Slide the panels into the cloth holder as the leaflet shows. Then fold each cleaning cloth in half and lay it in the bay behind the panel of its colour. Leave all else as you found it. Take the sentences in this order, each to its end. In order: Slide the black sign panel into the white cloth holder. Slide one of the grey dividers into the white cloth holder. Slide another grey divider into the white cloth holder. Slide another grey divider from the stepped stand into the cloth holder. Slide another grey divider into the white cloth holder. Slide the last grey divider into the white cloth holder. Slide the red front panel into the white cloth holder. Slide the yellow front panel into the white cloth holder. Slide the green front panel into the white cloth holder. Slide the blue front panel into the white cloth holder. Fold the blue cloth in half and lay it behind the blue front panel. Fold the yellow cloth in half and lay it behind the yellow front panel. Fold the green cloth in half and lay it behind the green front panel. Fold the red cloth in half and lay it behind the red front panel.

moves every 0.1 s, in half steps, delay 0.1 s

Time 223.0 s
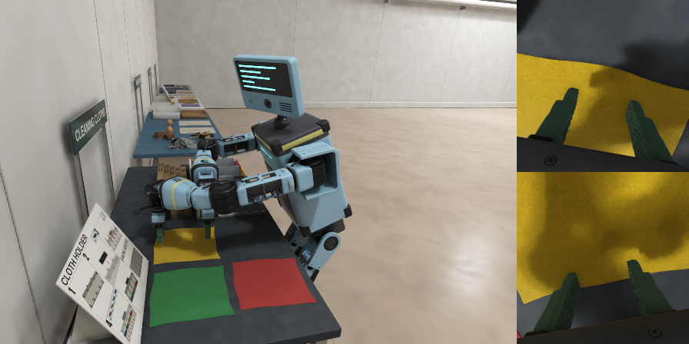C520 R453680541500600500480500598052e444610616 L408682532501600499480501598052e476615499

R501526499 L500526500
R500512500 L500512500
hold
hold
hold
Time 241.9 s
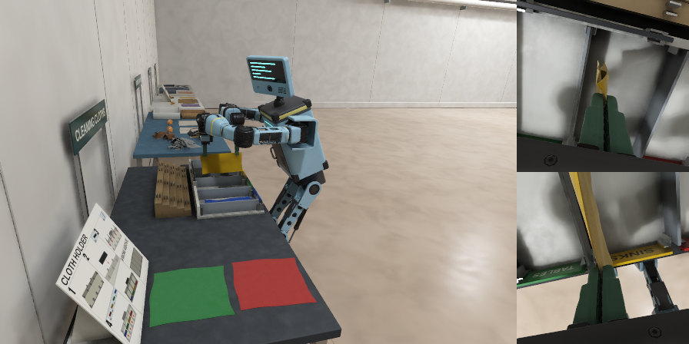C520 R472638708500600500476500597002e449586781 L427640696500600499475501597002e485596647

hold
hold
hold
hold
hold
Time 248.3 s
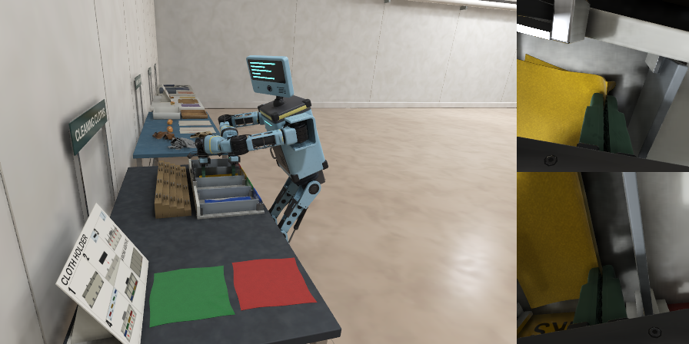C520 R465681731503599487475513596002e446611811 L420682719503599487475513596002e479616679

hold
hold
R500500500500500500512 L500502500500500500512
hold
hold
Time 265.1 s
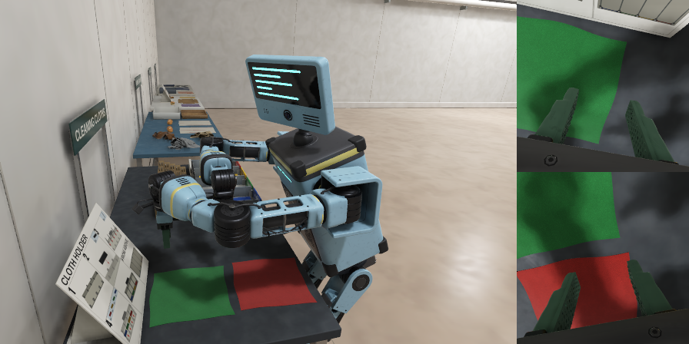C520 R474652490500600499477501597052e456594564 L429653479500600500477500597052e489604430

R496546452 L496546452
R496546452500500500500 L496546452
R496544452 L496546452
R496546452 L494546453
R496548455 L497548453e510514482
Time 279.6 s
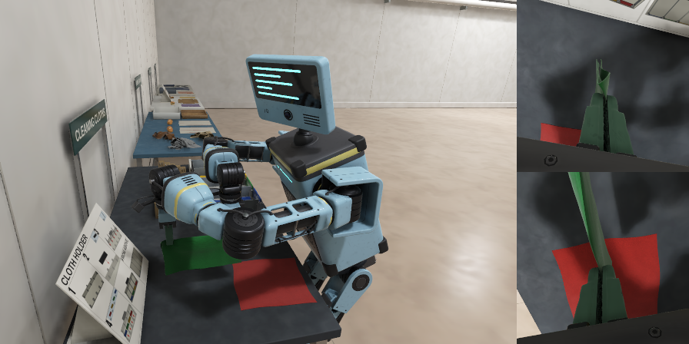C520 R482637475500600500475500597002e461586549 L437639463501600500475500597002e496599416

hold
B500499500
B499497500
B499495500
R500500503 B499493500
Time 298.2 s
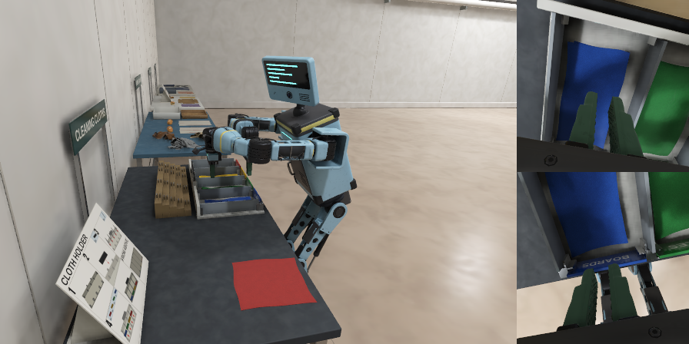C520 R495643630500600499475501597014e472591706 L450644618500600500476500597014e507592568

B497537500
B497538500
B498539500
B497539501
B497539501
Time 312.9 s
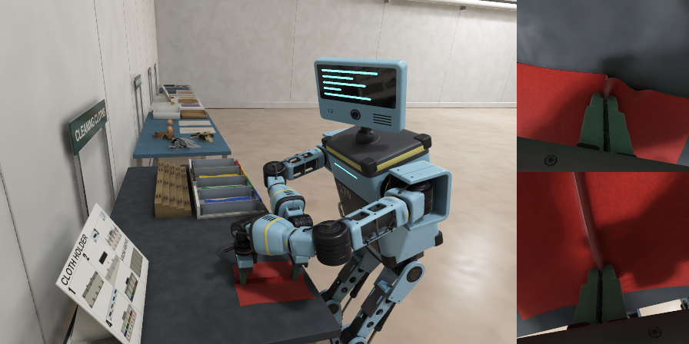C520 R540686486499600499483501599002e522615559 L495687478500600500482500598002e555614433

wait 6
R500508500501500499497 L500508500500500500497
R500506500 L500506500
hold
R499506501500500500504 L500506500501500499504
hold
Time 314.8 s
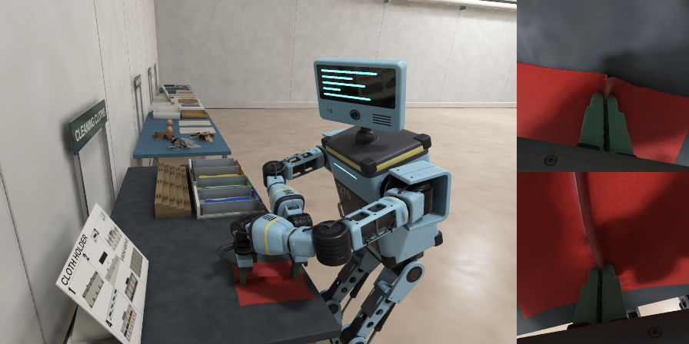C520 R540683486500600500483500599002e522613559 L495684478500600500482500598002e555613432

R500458500 L500458500
R500456500 L500456500
R501456501 L501458501
R500456500 L501456501
R500456500 L500456500
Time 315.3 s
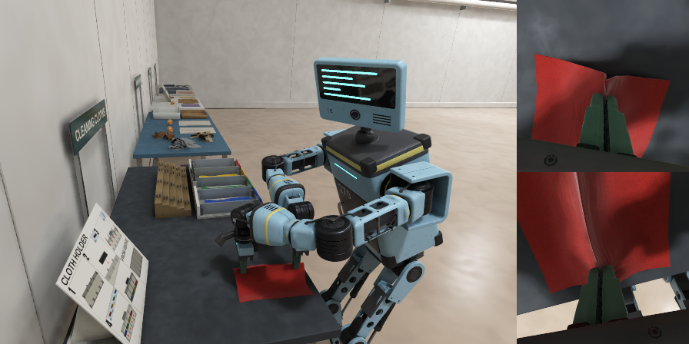C520 R540671486500600499483501599002e520606560 L495673478500600500482500598002e555608431

R500456500 L499456499e497472497
R500456500 L500458500e499470499
R499456501 L500456500
R500456500 L500456500
R501458501500498500500 L501458501
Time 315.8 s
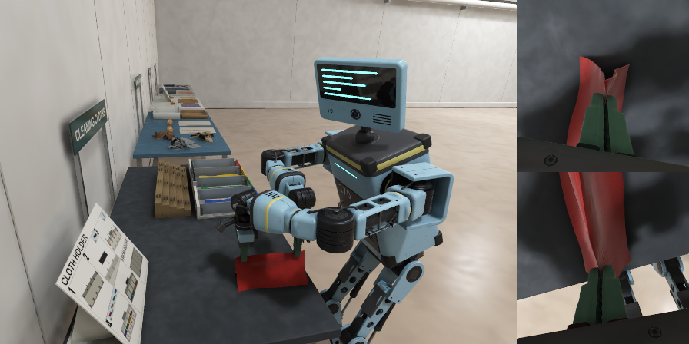C520 R540659486500600499483501599002e520599561 L495660478500600500482500598002e555601430

R501456501 L501456499
R501456504500496500500 L501456499499498499500
R501456504500496500500 L503456500499496499500
R501456507500496500500 L503458500500496500500
R501458507500494500500 L503458497500494500500
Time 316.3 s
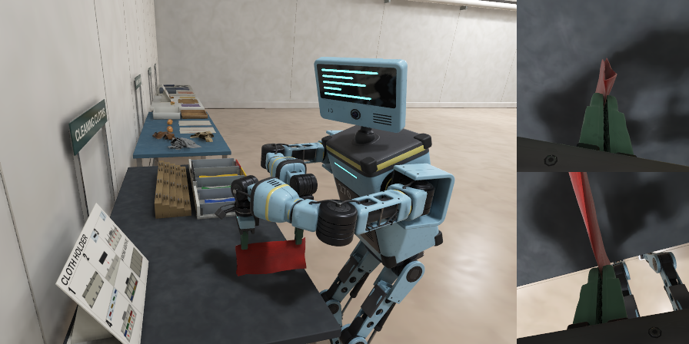C520 R541647487500600499480501598002e519593562 L495648478501600499480501598002e555595429

R503462506501494499500 L503462497500494500500
R501468507500494500500 L503466497500496500500
R501478504500496500500 L503476497500496500500
R501486504 L501486499
hold
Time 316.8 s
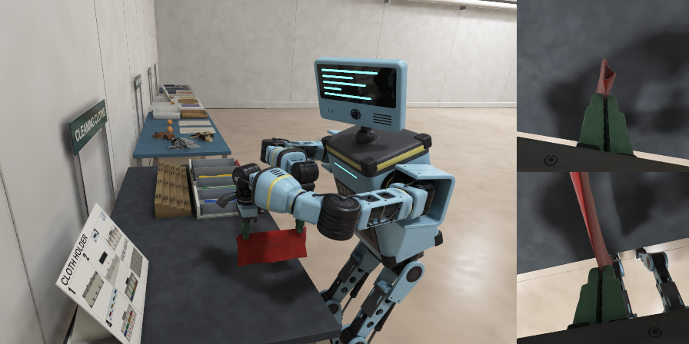C520 R541638489500600499475501597002e519589563 L496640477500600500476500597002e556592429

R500498500
hold
hold
hold
hold
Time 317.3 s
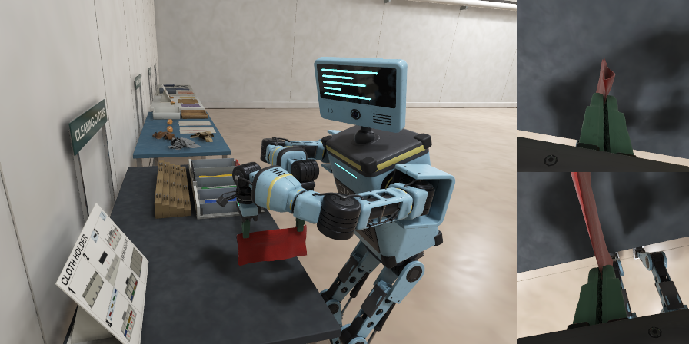C520 R541637489500600499475501597002e519589563 L496639477500600500476500597002e556592429

L500500503
hold
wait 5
B500499500
B500497500
B500495500
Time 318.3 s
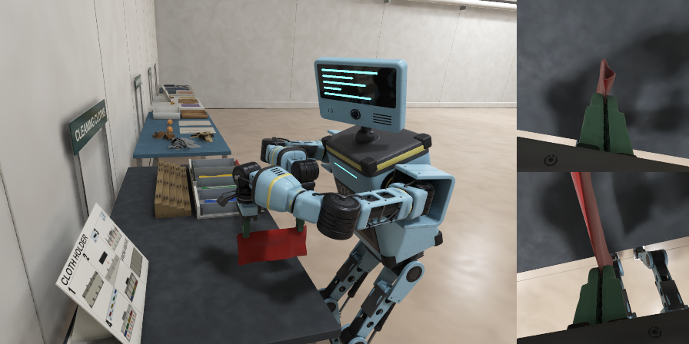C520 R541637489500600499475500597002e519589563 L496639478500600500476500597002e556592430

B500494500
B501493500
B501492500
B501490500
B500489500
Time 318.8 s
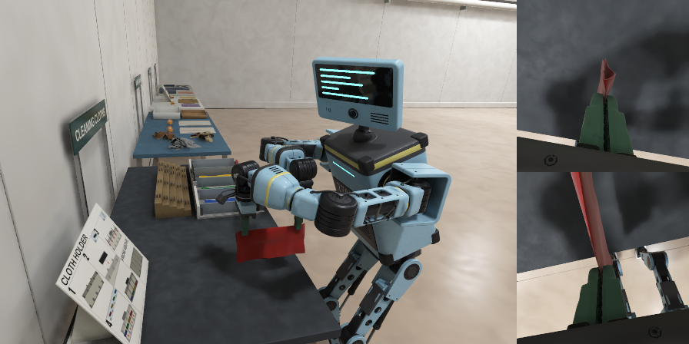C520 R540638493500600499475500597002e517589567 L495639482500600500476500597002e554592434

B500488500
B501486500
B501485500
B501484500
B501482500
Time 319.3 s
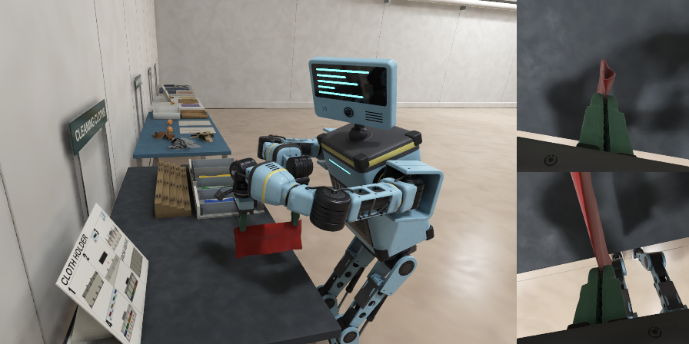C520 R537638501500600499475501597002e515589575 L492639489500600500476500597002e552592441

B501481500
B501480500
B501479500
B501478500
B501476500
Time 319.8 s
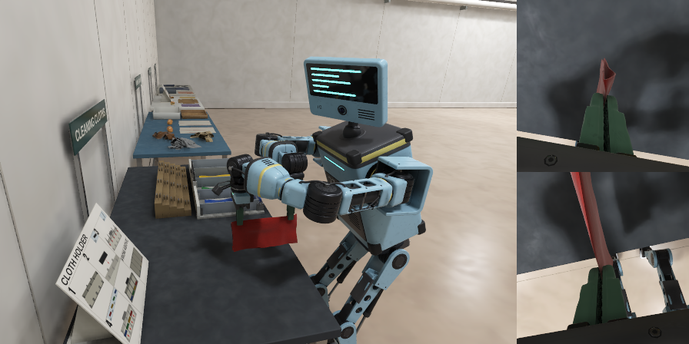C520 R534637513500600499475501597002e512589585 L489639501500600500476500597002e549592452

B501475500
B501474500
B502474500
B502472501
B502471501
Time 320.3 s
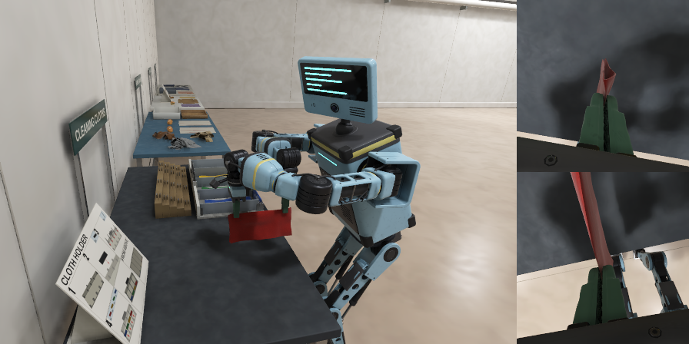C520 R530637525500600499475501597002e507589599 L485639514500600500476500597002e545592465

B501470500
B501469500
B502469500
B502468500
B502467500
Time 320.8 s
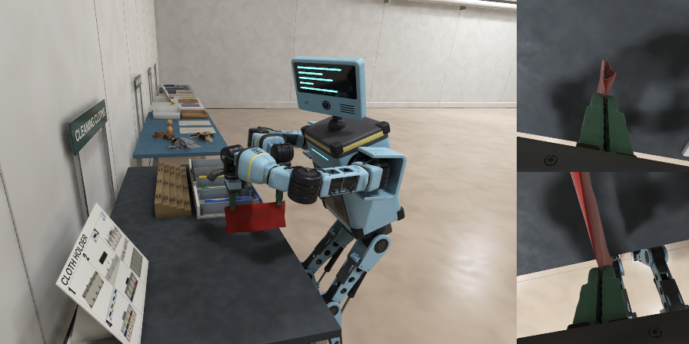C520 R525637541500600499475501597002e502589615 L480639530500600500476500597002e539592482

B502466500
B502465500
B501464500
B501464500
B502463500
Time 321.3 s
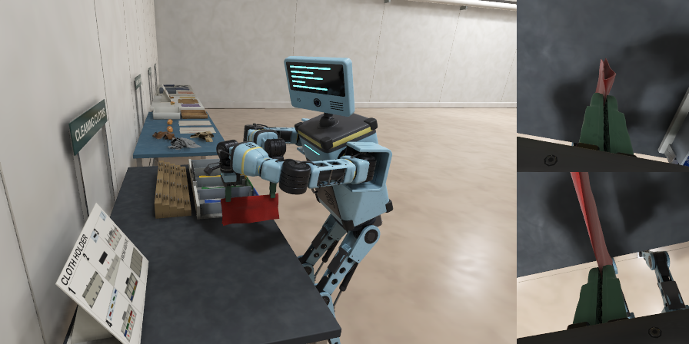C520 R519637560500600499475501597002e497589634 L474639548500600500476500597002e534592500

B502463500
B502462500
B502461500
B502461501
B502461501
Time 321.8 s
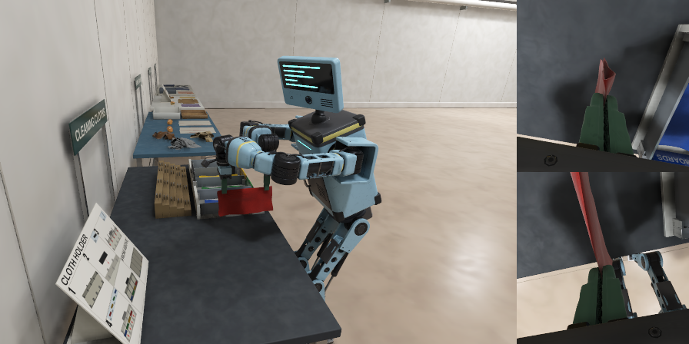C520 R512637582500600499475501597002e490589654 L467639571500600500475500597002e528592520

B502460500
B502460500
B503460500
B503460500
B502459500
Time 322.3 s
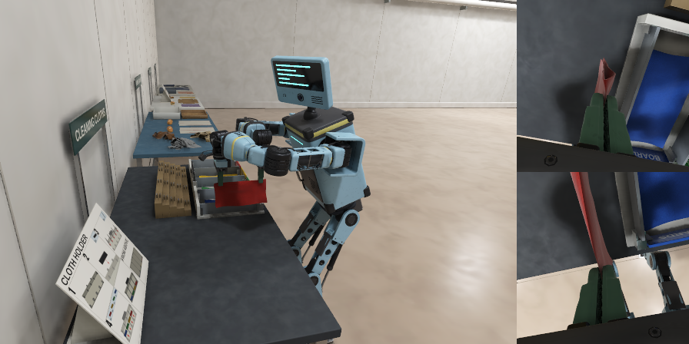C520 R506637601500600499475501597002e484589675 L461639589500600500475500597002e521592541

B502459500
B502459500
B502458500
B502459500
B502459500
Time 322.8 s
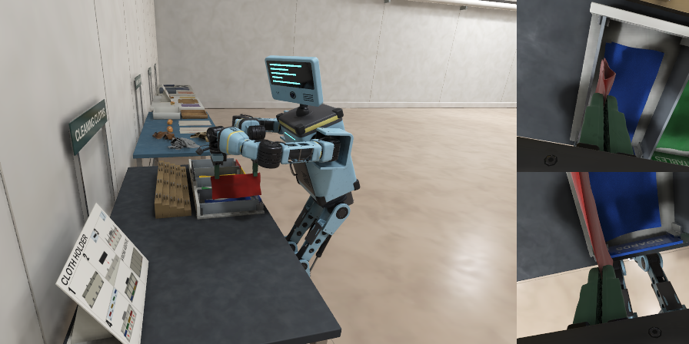C520 R500637623500600499475501597002e477589696 L454639611500600500475500597002e514592563

B502459500
B502459501
B502459501
B502460500
B502460500
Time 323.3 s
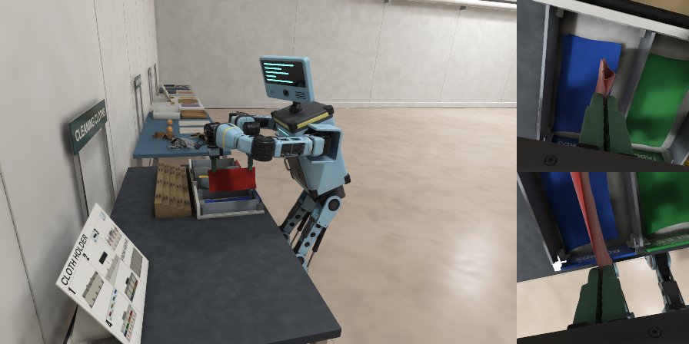C520 R492637646500600499475501597002e470589718 L447639635500600500475500597002e508592584

B502460500
B502460500
B502461500
B502462500
B502462500
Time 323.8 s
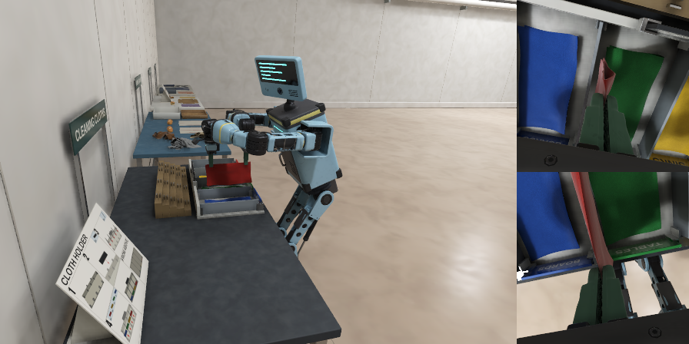C520 R486637667500600499475501597002e464589738 L441639655500600500475500597002e501592605

B502463500
B502463500
B502464500
B502465500
B502465500
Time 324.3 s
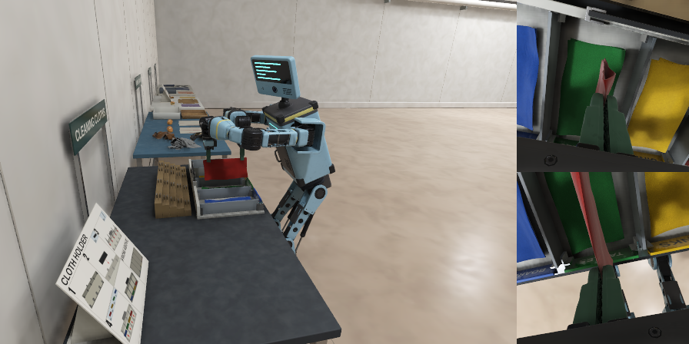C520 R480637684500600499475501597002e458589758 L435639672500600500475500597002e495592624

B502465500
B502466501
B502468500
B502468500
B501469500
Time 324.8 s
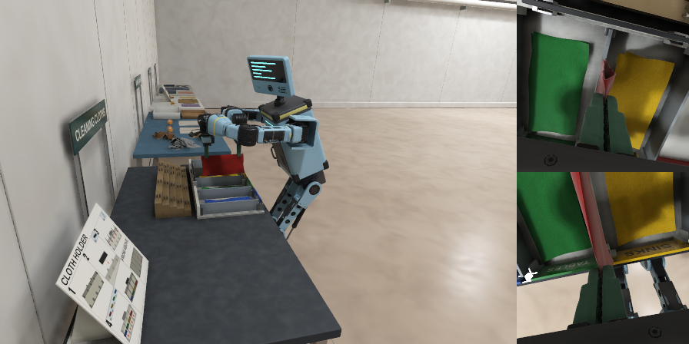C520 R474637703500600499475501597002e452589775 L429639691500600500475500597002e490592642

B501470500
B501471500
B502472500
B502473500
B501474500
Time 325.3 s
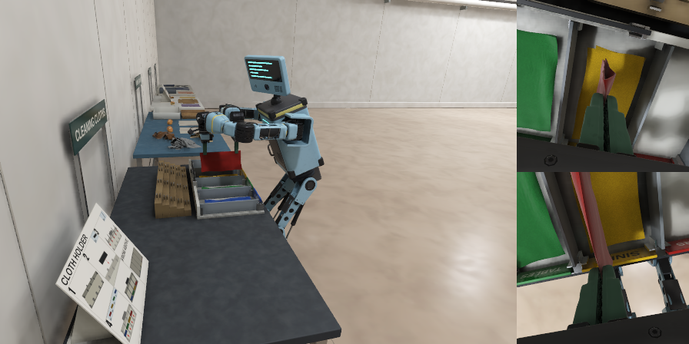C520 R470637717500600499475501597002e447589790 L425639705500600500475500597002e485592657

B501475500
B501477500
B501478501
B501479501
B502480500
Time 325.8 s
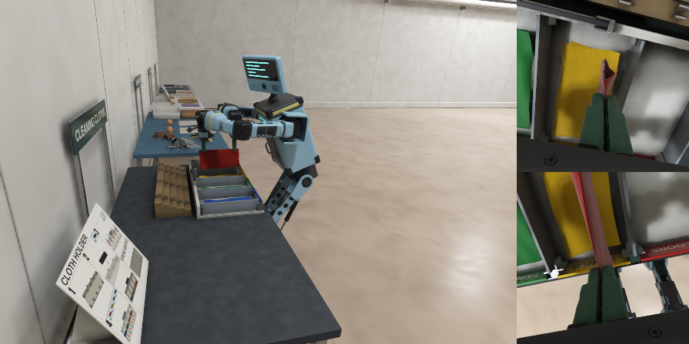C520 R466637729500600499475501597002e443589802 L421639717500600500475500597002e481592669

B501481500
B501482500
B501483500
B501485500
B501486500
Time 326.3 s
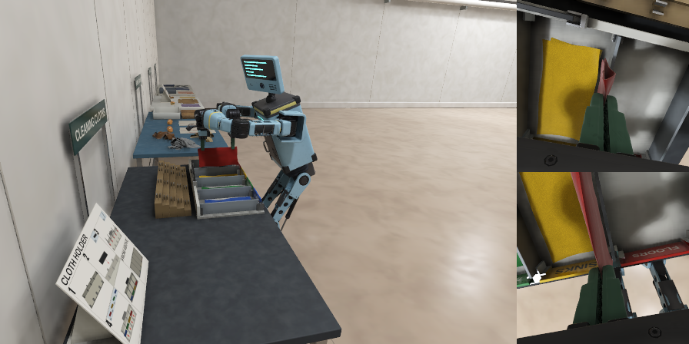C520 R463637738500600499475501597002e440589811 L418639726500600500475500597002e478592678

B500487500
B500489500
B501490500
B501491500
B500493500
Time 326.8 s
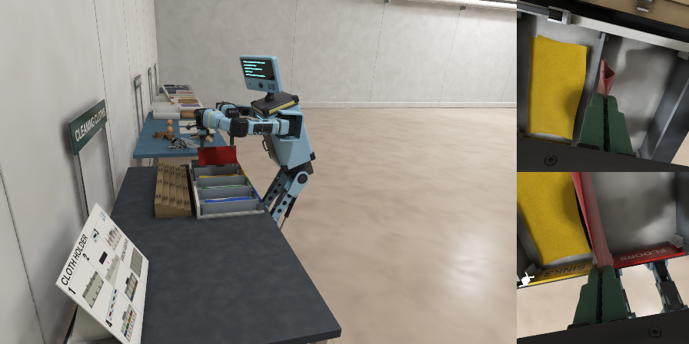C520 R462637744500600499475501597002e439589817 L416639732500600500475500597002e476592684

B500494500
B500495500
hold
B500499500
hold
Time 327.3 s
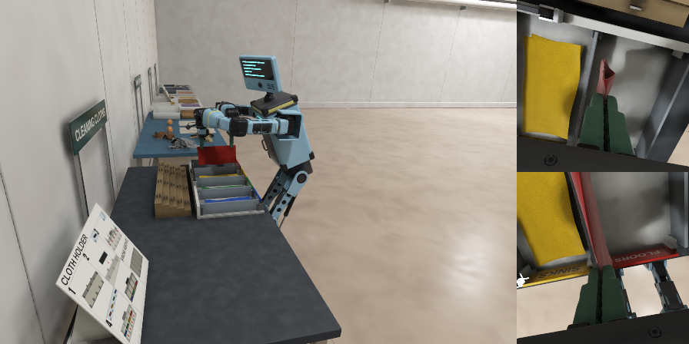C520 R461637746500600499475501597002e438589819 L416639734500600500475500597002e476592686

hold
hold
hold
hold
hold
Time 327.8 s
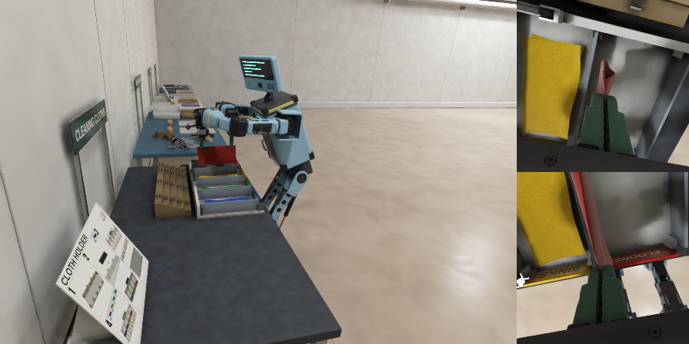C520 R461637746500600499475501597002e438589819 L416639734500600500475500597002e476592686

hold
hold
hold
hold
R500502500497500500500 L500502500497500500500
R500506503496500498500 L500506503496500498500
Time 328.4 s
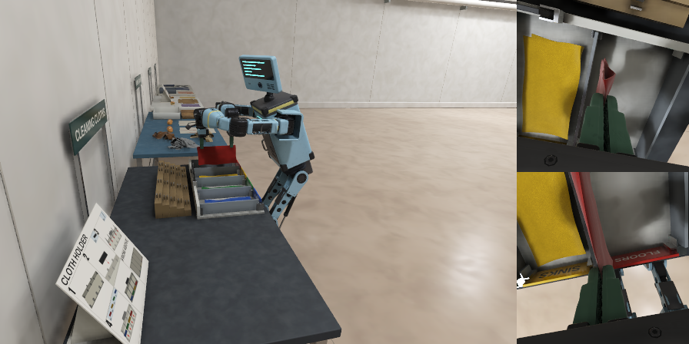C520 R461638746500600499475501597002e438589819 L416639734500600499475501597002e476592686

R498512504492500497500 L500512503490500498500
R498518504486500497500 L500518503485500495500
R500522506482500495500 L500522506480500494500
R500524506480500494500 L498524507479500495500
R500526506479500492500 L498524504479500495500
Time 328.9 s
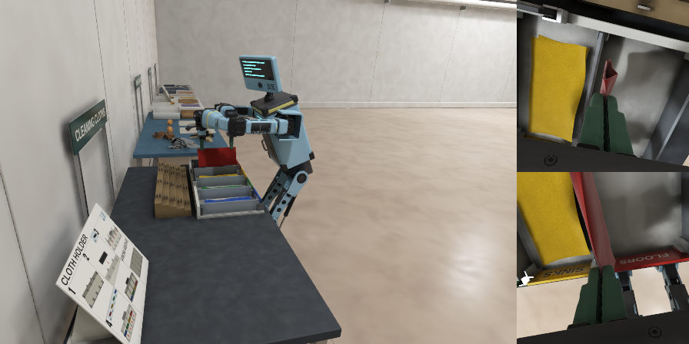C520 R461642747503599487475513596002e435595828 L416644735504599487475514596002e472592692

R500526503478500494500 L500524503478500494500
R501526499478500494500 L501526499476500495500
R503526497478500494500 L502528496476500495500
R503526494478500494500 L502526493478500494500
R503526492476500495500 L503526492478500494500e486494535
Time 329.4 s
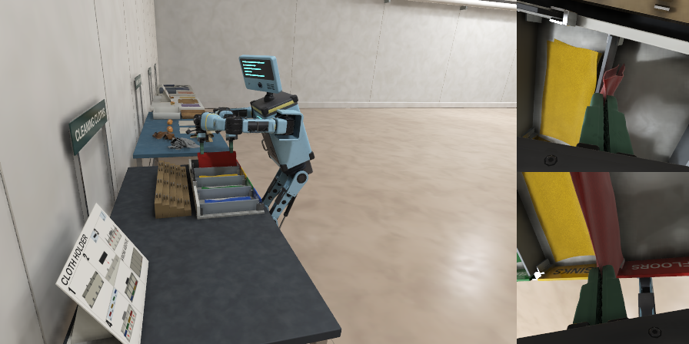C520 R461649747508594467476534591002e432605839 L416651735509594466477535591002e468594702

R503524492478500494500 L503526492478500494500e488488536
R503524494478500494500 L502524496479500495500e488498536
R500524500482500495500 L500524503485500495500e491510534
R498524507487500495500 L498522510489500497500
R497520514492500497500 L495516515493500498500
